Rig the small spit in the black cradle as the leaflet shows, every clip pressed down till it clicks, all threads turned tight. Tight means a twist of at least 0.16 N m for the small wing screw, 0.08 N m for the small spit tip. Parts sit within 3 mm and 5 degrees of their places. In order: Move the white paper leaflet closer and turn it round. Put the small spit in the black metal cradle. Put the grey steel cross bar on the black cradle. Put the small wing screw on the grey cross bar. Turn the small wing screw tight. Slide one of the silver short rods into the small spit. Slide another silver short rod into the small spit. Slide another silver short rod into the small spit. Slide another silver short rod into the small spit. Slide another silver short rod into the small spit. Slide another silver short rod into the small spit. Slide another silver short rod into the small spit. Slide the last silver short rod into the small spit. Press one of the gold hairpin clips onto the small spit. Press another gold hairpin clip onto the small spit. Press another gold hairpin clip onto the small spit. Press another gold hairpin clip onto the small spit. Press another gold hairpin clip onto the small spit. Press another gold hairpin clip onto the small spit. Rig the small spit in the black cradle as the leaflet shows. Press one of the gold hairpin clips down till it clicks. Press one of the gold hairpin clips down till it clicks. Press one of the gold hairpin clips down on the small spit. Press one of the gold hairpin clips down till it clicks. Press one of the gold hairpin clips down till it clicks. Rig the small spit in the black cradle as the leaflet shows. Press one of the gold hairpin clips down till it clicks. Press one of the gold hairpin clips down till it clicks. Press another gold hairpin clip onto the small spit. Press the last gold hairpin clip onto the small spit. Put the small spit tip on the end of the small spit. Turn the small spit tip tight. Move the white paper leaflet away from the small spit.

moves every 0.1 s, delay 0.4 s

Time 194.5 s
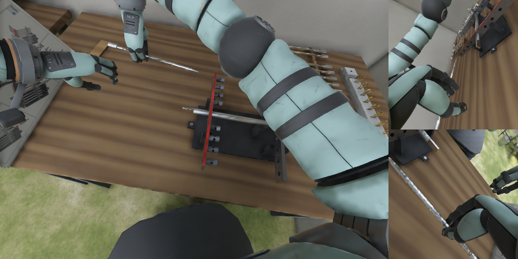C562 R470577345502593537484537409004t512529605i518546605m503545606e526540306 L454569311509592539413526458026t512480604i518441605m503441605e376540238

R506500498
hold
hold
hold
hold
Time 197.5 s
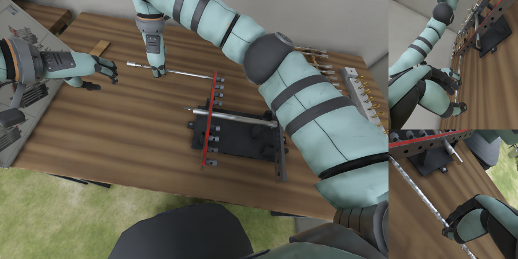C562 R482585342503593537496537407004t513529604i518546605m503545606e540548311 L454569311509592539413526459026t512480604i518441605m503441605e375540237

R514498497500501501500i500495498
R519498497
R524498496
R530498494
R534498494
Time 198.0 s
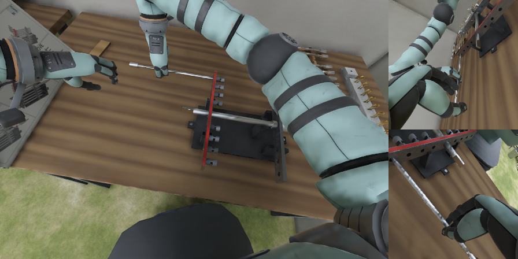C562 R485585342503593537496537407003t513529605i518546605m503545606e542548312 L454569311509592539413526459026t512480604i518441605m503441605e376540237

R537498494
R538498493
R533498494
R527498495
R517498496
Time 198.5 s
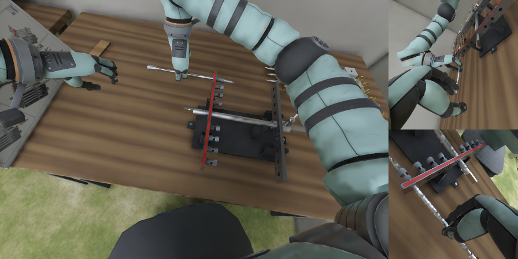C562 R500585340502593537495537407003t513529605i518546605m503545606e558549313 L454569311509592539413526459026t512480604i518441605m503441605e375540237

R509499498t500506498i499497499
R504499499t500502500i500499500m500499500
Rt500499500i500501500m500501500
Rt500499500i500501500m500502500
Rt500498500i500502500
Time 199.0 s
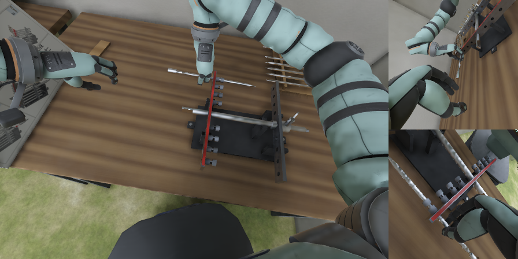C562 R514585337502593537495537407003t513529605i518546605m503545606e574549312 L454569312509592539413526459026t512480604i518441605m503441605e375540238

Rt500498500i500503500m500502500
R501498499t500495500i500505500m500506500
Rt500497500m500507500
Rt500499500m501506499
Ri500502500
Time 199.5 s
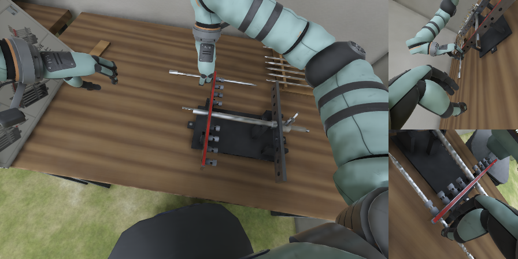C562 R515585337502593537495537407007t513527605i518548605m503547606e575549312 L454569312509592539413526459026t512480604i518441605m503441605e375540238

hold
hold
hold
hold
hold
R500499499
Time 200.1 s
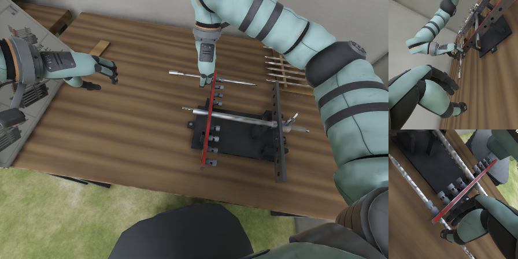C562 R515585337502593537495537407016t513525605i518554605m504554605e575549312 L454569312509592539413526458026t512480604i518441605m503441605e375540238

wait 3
R500497499m500499500 L503499503498499498500t500496500i500504500m500505500
R500494498 L507501508495498496500
R500490496 L512503516491495492500t500496500i500504500m500505500
R502486496500501500500 L517505523486492488500t500496500i500504500m500505500
R505483498499505500500 L522508530483490484500i500504500m500505500
R510482502498510501500 L525509535481489482500t500496500i500505500m500505500
R517485507496518501500 L526510537479488481500t500496500i500505500m500504500
R523488512495524502500 L526510536479488481500t500496500i500505500
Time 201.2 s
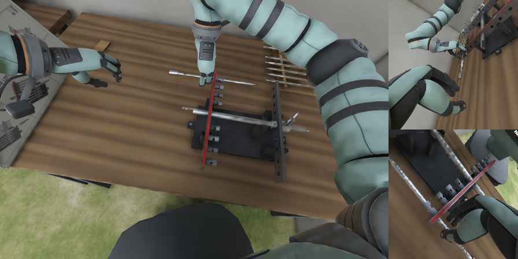C562 R514583337502593537495537407016t513525605i518554605m504553605e575548312 L457570316514594532416528453018t512476604i518445605m503446605e378542243

R528490516494528502500 L523509531482489483500t500499500i500501500m500501500
R530492518493531502500 L519507526486490486500t501492498i500505498m500504499
R530492519493532502500 L513505518490493491500t500499500i500501500m500501500
R530492518493532502500 L508502510494496495500t500495498i500504499m500502499
R530492518494532502500 L504500503498498497500t501490496i499507497m500503498
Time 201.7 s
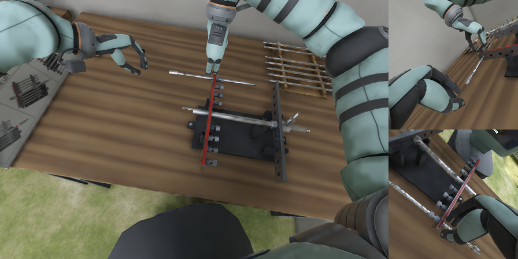C562 R521575339510595530470532410016t513525605i518554605m504553605e581541310 L471576334542591501439529426007t513471604i518451605m503452605e391550261

R531493518494531502500 L501499499500499499500t500501501i500499501m500499501
R531493518493531502500 Li500497501m500498501
R530493518493531502500 L499498499
R527493516494528501500
R523494513496523501500 Lt500501500
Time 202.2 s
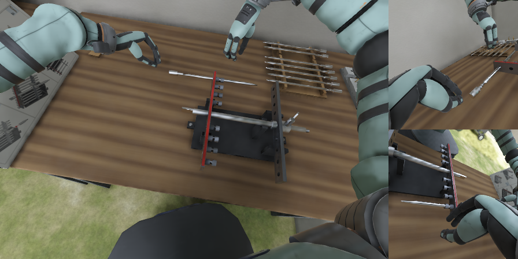C562 R538571350517598507421518441016t513525605i518554605m504553605e591538306 L478579343557582491452524416000t513465603i518456604m503455604e399555267

R516495509497516501500
R509497504498510500500
R503498501
R500498499
hold
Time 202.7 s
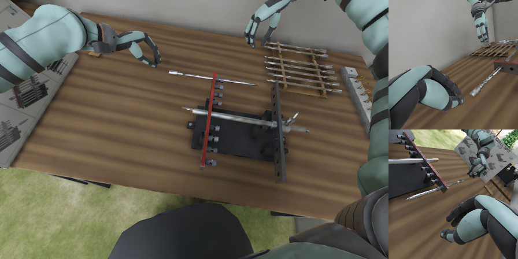C562 R554569359512598486401510489016t513525605i518554605m504553605e596536303 L478579343557582491452524416003t513468605i518453605m503453605e399555267

hold
hold
hold
R498498498
hold
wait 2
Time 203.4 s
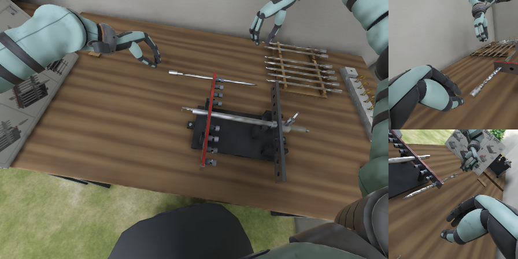C562 R556568361510598484401510498016t513525605i518554605m504553605e597536303 L478579343557582491452524416003t513469604i518453605m503453605e399555267

L500500499
L501503500
L501507500
L501510499
L503512498
L505513498
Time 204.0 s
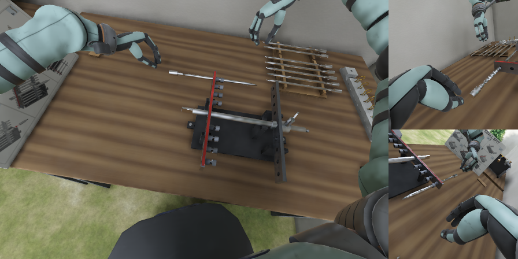C562 R556568361510598484401510498016t513525605i518554605m504553605e597536303 L478579343557582491452524416003t513469604i518453605m503453605e399555267

L508510497
L511506496
L513502496e507499504
L514499496e507497505
L515498495
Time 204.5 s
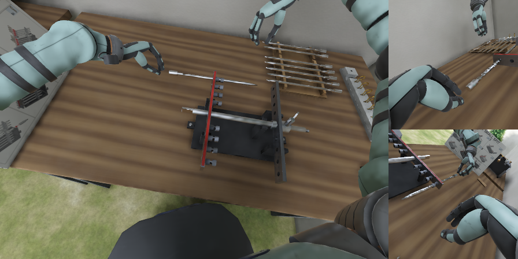C562 R556568361510598484401510498016t513525605i518554605m504553605e597536303 L480586343557582491452524416003t513469604i518453605m503453605e401559268

L515498495
L514498496
L512497496i500499501
L508496496
L506497497
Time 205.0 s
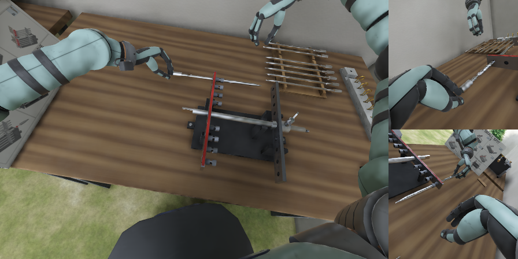C562 R556568361510598484401510498016t513525605i518554605m504553605e597536303 L488588342557582491452524416003t513469604i517454605m503453605e403558270

L504498498
L502498498
hold
hold
L498498499
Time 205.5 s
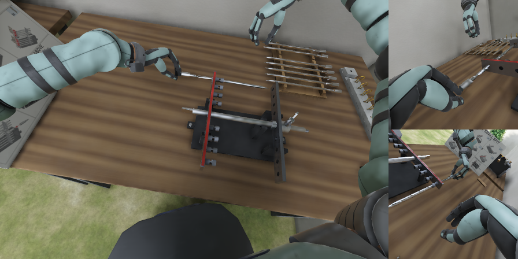C562 R556568361510598484401510498016t513525605i518554605m504553605e596536303 L493587341557582491452524416003t513469604i517453606m503453605e406557271

L498497499
hold
L499498498
hold
hold
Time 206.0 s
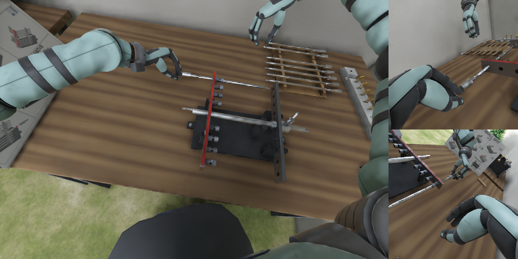C562 R556568361510598484401510498016t513525605i518554605m504553605e596536303 L493587341557582491452524416003t513469604i517453606m503453605e406557272

L500498498
L502498498
L504498498
L505499498
L505499498
L506498497
L508498497i500500499
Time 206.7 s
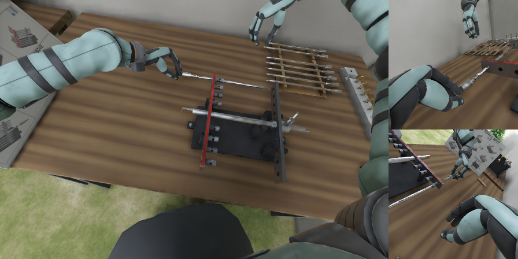C562 R556568361510598484401510498016t513525605i518554605m504553605e596536303 L494587340557582491452524416003t513469604i517453606m503453605e406557272

L508498497
L506498497
L504498497i501499500
L502498498
Li501499501
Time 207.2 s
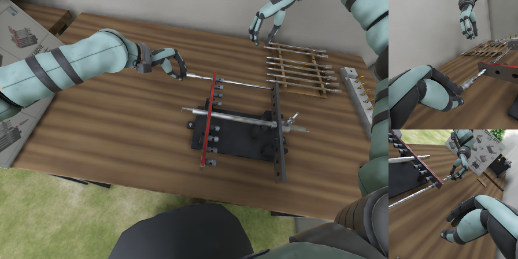C562 R556568361510598484401510498016t513525605i518554605m504553605e596536303 L497587340557582491452524416003t513469604i517454605m503453605e408556273

hold
Li500500501
hold
hold
hold
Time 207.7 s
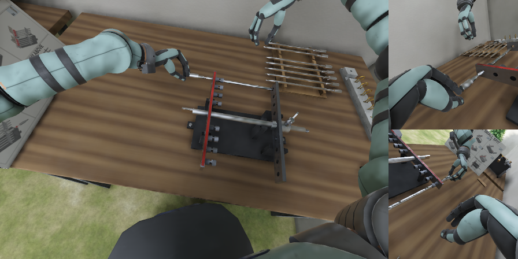C562 R556568361510598484401510498016t513525605i518554605m504553605e596536303 L499587340557582491452524416003t513468604i518452605m503453605e409556274

L499498498
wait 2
L502498498
L504498497
L509498497i499500499
L514498496
L517498495
L518498495
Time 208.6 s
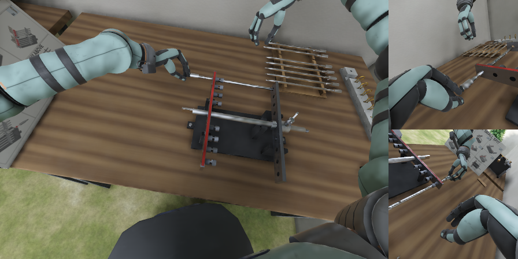C562 R556568361510598484401510498016t513525605i518554605m504553605e596536303 L499587339557582491452524416003t513468604i518453606m503453605e409556274

L515498496
L512498496e509497504
L507498497
L503498498
Li501499501
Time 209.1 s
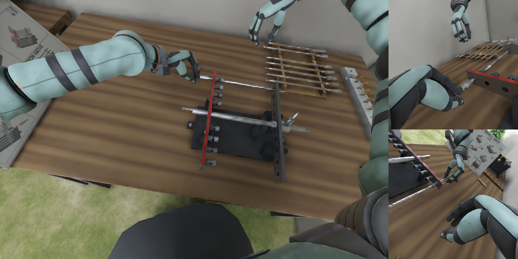C562 R556568361510598484401510498016t513525605i518554605m504553605e596536303 L508587338557582491452524416003t513468604i517453605m503453605e413555276

hold
L501498497i501498501
Li501497501
Li501496502
R502499498501502501500m500501500 L501498497
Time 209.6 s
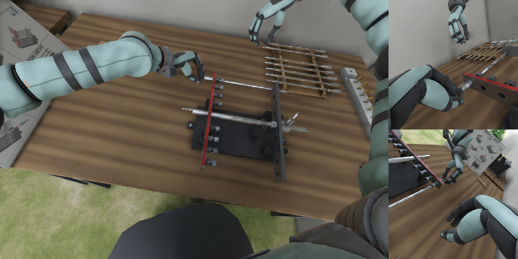C562 R556568361510598484401510498016t513525605i518554605m504553605e597536303 L510587338557582491452524415002t513468604i517455604m503453605e416554277

R506500500501505501500 L499496497
R512502504502509501500 L498493498i501495501
R520505508504516502500 L495488498
R528508512505523503500 L490482496502501500500
R534510515506527504500 L484476492506503502500i499500500
R537511516507530504500 L478473487510505503500i499502499
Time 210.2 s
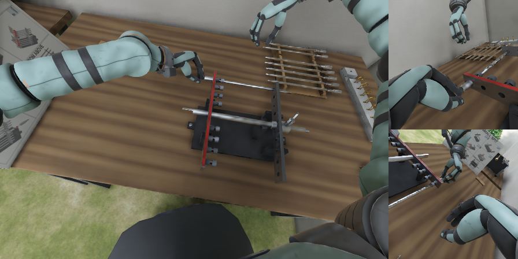C562 R557569361509598484400510502016t513525605i518554605m504554605e598536302 L510586338557582491452524415002t513468604i518454606m503453605e415553277

R538512516507531504500 L473472482513508504500
R538512516507530504500 L468472478516510505500
R537511516507530503500 L465472475518511506500i500501500
R535511516507529501500 L465472474519511506500
R533511515507528500500 L465472474519511507500
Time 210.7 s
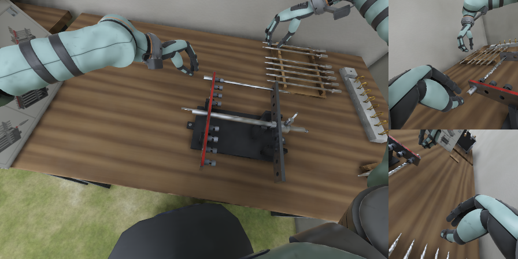C562 R573575369497600491411501545016t513525605i518554605m504554605e609539293 L503577335554584496448530420004t513468604i518451606m503453605e407548274

R532510514507527499500 L465473474519511507500
R531510514507527498500 L464473474519511506500
R531511514507527498500 L466475475518511506500
R531511514507527498500 L470478478516510505500
R529510514507525497500 L476482483513507504500
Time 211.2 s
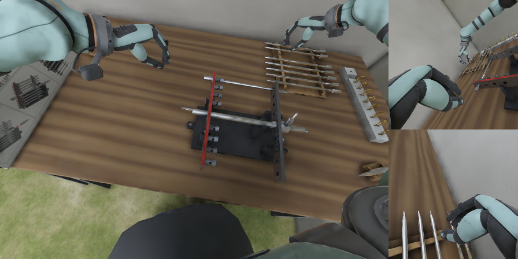C562 R593582380492599507449490585016t513525605i518554605m504554605e618539285 L484562324545588517430546445003t513468604i518453605m503453605e390544261

R524508512506522498500 L484488489508505503500e492498486
R519505509505517499500 L491493494504503502500
R513503506503512499500
R507501503502507499500 L499498498
hold
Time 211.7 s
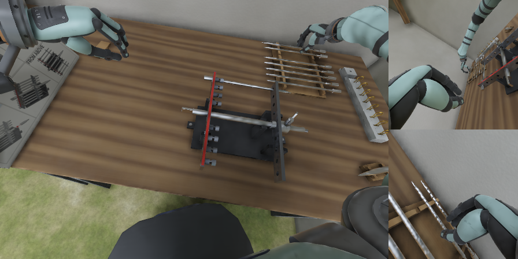C562 R611589389503598521495479598016t513525605i518554605m504554605e618540284 L468549312541583537418551475003t513468604i518453605m503453605e378543244

hold
hold
R499500500
R500502501500500499500
R500505502
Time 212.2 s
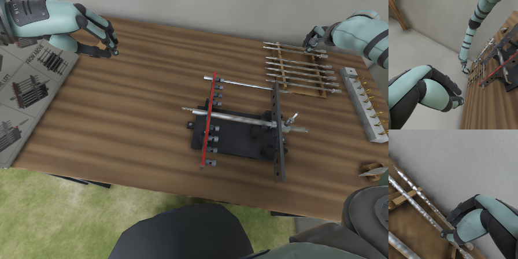C562 R618591392508596525514474596016t513525605i518554605m504554605e617541286 L465548311540583539417551479003t513468604i518453605m503453605e377542242

R500508502
R500510502
R501509501
R500507500
R500503500
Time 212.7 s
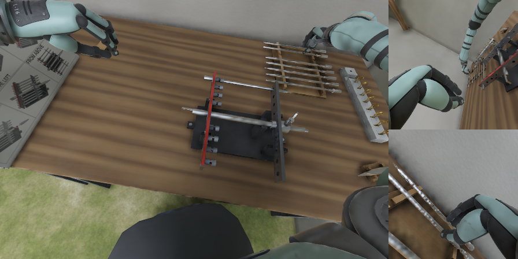C562 R618593393509596525513474596016t513525605i518554605m504554605e616542287 L465548311540583539417551478003t513468604i518453605m503453605e377542242

hold
R499498499
Rt500504500i500497500m500498500
Rt500506500i500495500m500495500
Rt500506500i500495500
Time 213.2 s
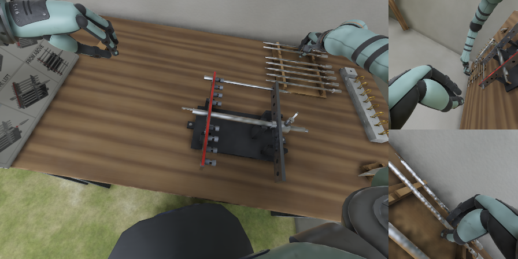C562 R619598395509596525513474596016t513525605i518554605m504554605e614546289 L465548311540583539417551478003t513468604i518453605m503453605e377542242

Rt500506500i500494500m500495500
Rt500506500i500494500m500495500
Rt500501499i500494500m500495500
Rt500504499i499497499m500499500
Rt501509497i499495498m500499499
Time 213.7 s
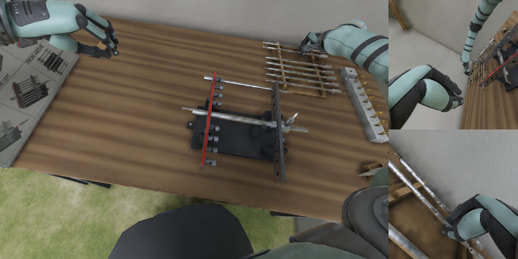C562 R619598395509596525513474596007t513530605i518549606m504550605e614546289 L465548311540583539417551478003t513468604i518453605m503453605e377542242

Rt501511497
Rt501511497i500495498m500498499
hold
hold
hold
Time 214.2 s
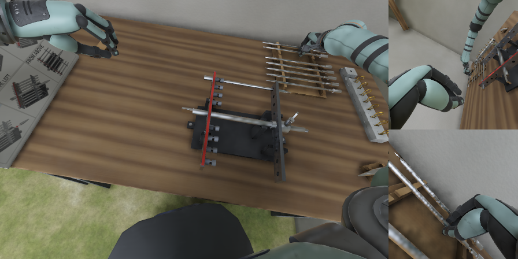C562 R619598395509596525513474596003t513531605i518546606m504548606e614546289 L465548311540583539417551478003t513468604i518453605m503453605e377542242

hold
hold
R499496498
hold
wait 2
R499495499t500508498i499494498
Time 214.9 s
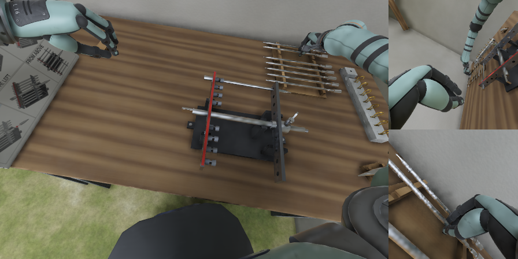C562 R619598395509596525513474596003t513532605i518547606m503548606e614546289 L465548311540583539417551478003t513468604i518453605m503453605e377542242

R499491499
R498484498499500500500e498492502
R497476497499499500500
R494467496499497500500
R490460495499494500500
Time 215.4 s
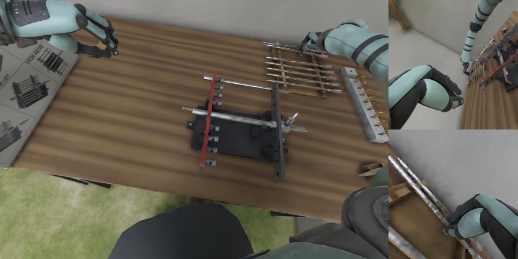C562 R619597395509596525513474596003t513532605i518547606m503548606e614546289 L465548311540583539417551478003t513468604i518453605m503453605e377542242

R484456494499491500500
R480457492498488499500
R472465489497484499500
R464476486496479498500
R458487484495475497500
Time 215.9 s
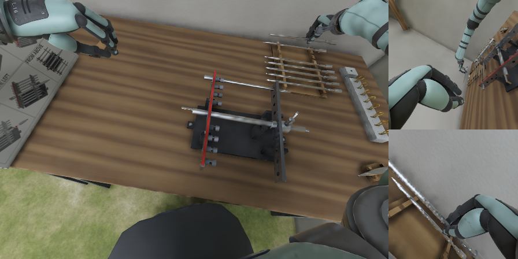C562 R615581394508597524507476597003t512532605i518547606m503548606e616538287 L465547311540583539417551478003t513468604i518453605m503453605e377542242

R454494482495473497500
R451497481495472497500
R450499482495472496500e491502512
R450499482495471496500
R449498481494471496500
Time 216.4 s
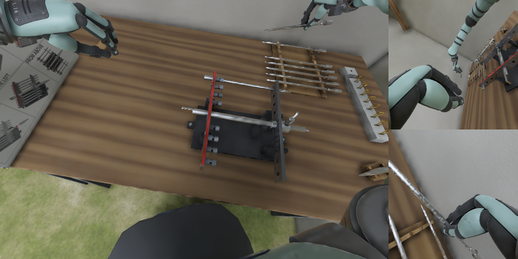C562 R597568387504598519469483594003t512532605i518547606m503548606e617533285 L465547311540583539417551478003t513468604i518453605m503453605e377542242

R450499481494472496500
R450499482495472497500
R449499481495471497500
R450499481495471496500t502507497i500495498m500497498
R450499481496472495500
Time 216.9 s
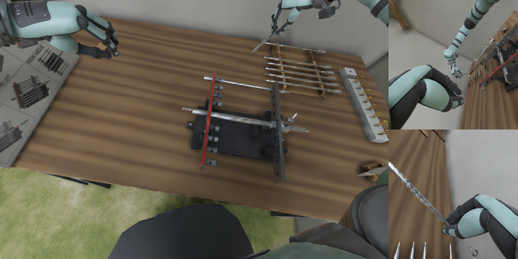C562 R570568377504599511424496565003t512532605i518547606m503548606e613535290 L465548311540583539417551478003t513468604i518453605m503453605e377542242

R450499481497472495500e467501522
R451498481500472495500
R453498481502472495500
R453498481502472495500
R453498481503472495500
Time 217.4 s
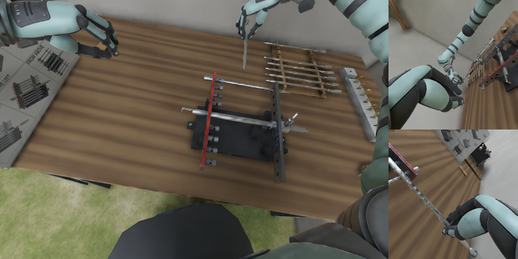C562 R543569367508599506402507516003t513531605i518546606m503548605e601538300 L465548311540583539417551478003t513468604i518453605m503453605e377542242

R454499481503473496500
R454499480503473496500
R454498481504472495500
R454498481504472495500
R454498480503472495500t500507498
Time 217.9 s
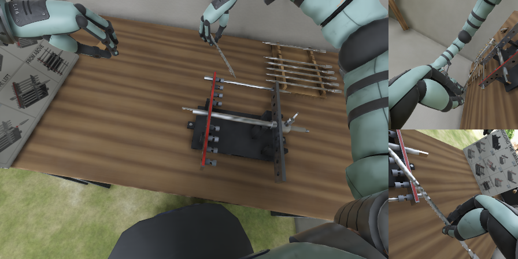C562 R516569357512598516409517463002t513532605i518546606m503547605e583537309 L465548311540583539417551478003t513468604i518453605m503453605e377542242

R455499481504472495500
R456500481504473496500
R458502482503475496500
R464509484503479496500
R470516486503483498500
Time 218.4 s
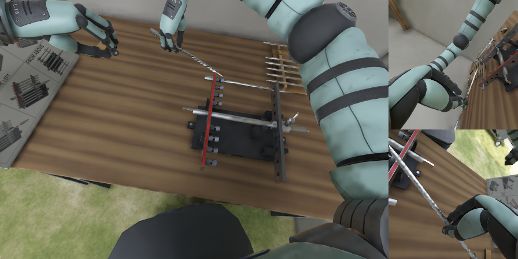C562 R490569347510595528443529423002t513532605i518546606m503547605e557536313 L465548311540583539417551478003t513468604i518453605m503453605e377542242

R481522489503488499500
R493524491502493500500
R505521493501496500500
R512515494e513510505
R512509496500499501500
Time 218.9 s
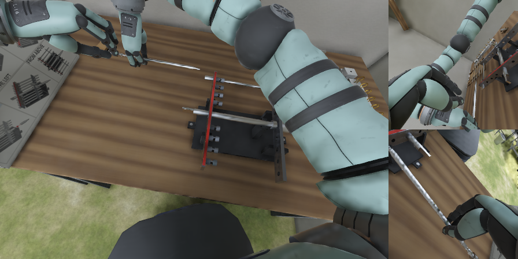C562 R470575339503593536481536409002t513532605i518546606m503548605e532537309 L465548311540583539417551478003t513468604i518453605m503453605e378542242

R510504497
R506500498500500500500
hold
hold
hold
